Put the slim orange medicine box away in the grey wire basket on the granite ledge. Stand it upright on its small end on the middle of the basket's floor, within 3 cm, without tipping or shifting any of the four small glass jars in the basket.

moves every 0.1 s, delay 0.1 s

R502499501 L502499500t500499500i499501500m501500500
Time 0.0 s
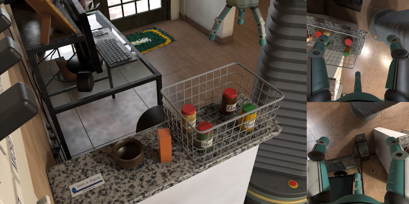C540 R563600541501600500468500405142t500418647i571541647m429541647e580552608 L557603454500600500531500595142t500582647i571459647m429459647e596545396

L498499496t500491500i492505500m508505500
L491499489500500501500t500488500i490506500m510506500
L480500478499499503500t500489500i490505500m510506500
L470500468498498504500t500492500i491505500m509505500
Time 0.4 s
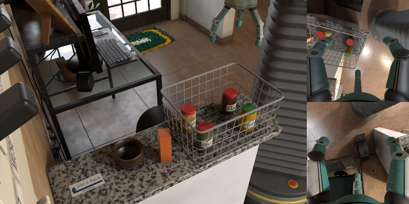C540 R563600541501600500468500405142t500418647i571541647m429541647e580552608 L554603452500600500532500595127t500572647i562464647m438464647e596546395

L464501460498498505500t500494500i490505500m510506500
L461501456498498505500t500495500i490506500m510505500
L460502455498498506500t500495500i491506500m510505500e500505499
L459501455497498507500t500493500i490506500m510506500e497504500
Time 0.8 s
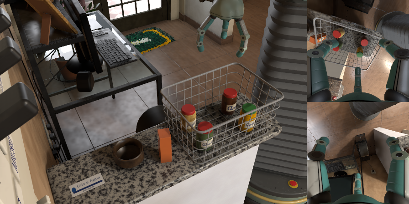C540 R563600541501600500468500405142t500418647i571541647m429541647e580552608 L540604437494600498529503596105t500564647i551471647m449470647e598548394

L459502456497498507500t500492500i490506500m510506500e494505501
L460502455497497507500t500492500i490505500m509506500
L460504455497497507500t500492500i496502500m504503500
L459506456498497507500t500491500i497502500m503502500
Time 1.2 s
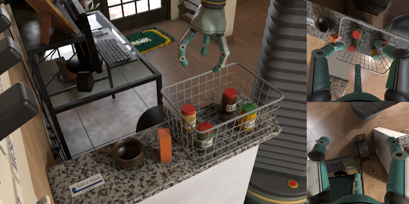C540 R563600541501600500468500405142t500418647i571541647m429541647e580552608 L523605420486599495525508596081t500554647i539477647m460477647e597549394

L460509457498498508500t500492500
L460513457498498508500t500500499i495503499m505502499
L462518458498498507500t500497499i491505498m508505498
L463524461498498507500t500498500i498501500m502501500
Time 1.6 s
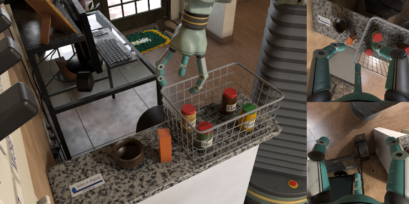C540 R563600541501600500468500405142t500418647i571541647m429541647e580552608 L507610403478597493521512597071t500548647i536479646m464479646e591549397

L468531467498498507500t500493500i496502500m504502500
L475537475498498506500t500497500i505497501m496497501
L485536484499498505500t500499500
L493530493499499504500m496498500
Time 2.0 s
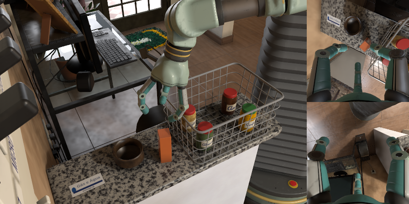C540 R563600541501600500468500405142t500418647i571541647m429541647e580552609 L495623391472595490518516597065t500542646i534480647m466480646e582551401

L499519499
L501508501
hold
hold
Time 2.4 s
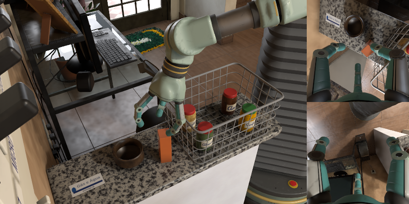C540 R563600541501600500468500405142t500418647i571541647m429541647e580552609 L493630389469595489517516597070t500543646i537478647m463479646e580555402

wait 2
L503498501
L503500501
L503509502
L503518504
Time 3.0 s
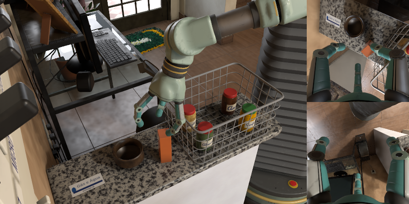C540 R563600541501600500468500405142t500418647i571541647m429541647e580552609 L493630389469595489517516597070t500543646i537478647m463479646e580555402

L503524504
L502524503
L502521502500501501500
L502517502
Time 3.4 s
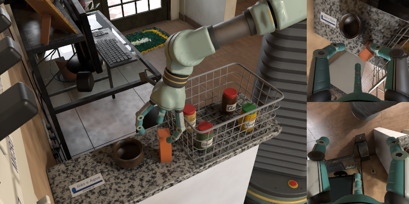C540 R563600541501600500468500405142t500418647i571541647m429541647e580552609 L493639390470595489517517597070t500543646i537478647m463479646e578558403

L503515502e490502507
L503513501e487500509
L503508501500500500500e490499508
Le494503504
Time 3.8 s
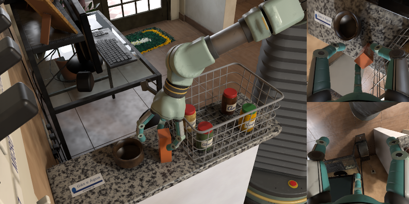C540 R563600541501600500468500405142t500418647i571541647m429541647e580552609 L493646390469594490517516597070t500543646i537478647m463479646e575558405

hold
hold
hold
hold
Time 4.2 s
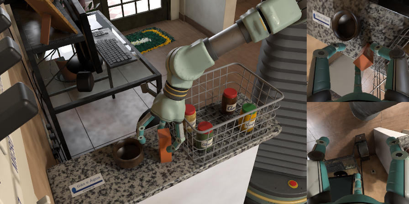C540 R563600541501600500468500405142t500418647i571541647m429541647e580552609 L493647390469594490518516597070t500543646i537478647m463479646e575559405

hold
L503496502
L504495503
hold
hold
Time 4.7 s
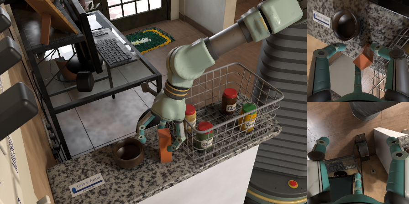C540 R563600541501600500468500405142t500418647i571541647m429541647e580552609 L493646391469594490518516597070t500543646i537478647m463479646e575559405

L503497501
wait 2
Lt500494500i495503500m505503500
Lt500488500i489506500m510506500
Lt500488500m510506500
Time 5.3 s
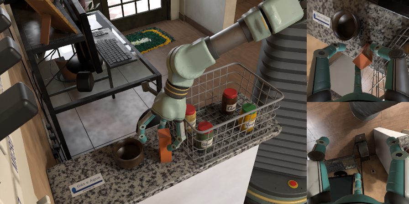C540 R563600541501600500468500405142t500418647i571541647m429541647e580552609 L494646391469595490518516597064t500540647i535480647m465480646e576558405

Lt500488500i489506500m510506500
Lt500488500i489506500m510506500
Lt500488500i489506500m510506500
Lt500502500i489506500m499500500
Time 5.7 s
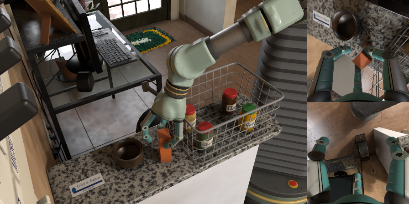C540 R563600541501600500468500405142t500418647i571541647m429541647e580552609 L494646391469594490518516597038t500526647i522487647m475484647e576558405

Lt500497498i498501498m505506497
Lt500493496i497502496m509509495
Lt500489495i495503495m512509494
L502495501t500490496
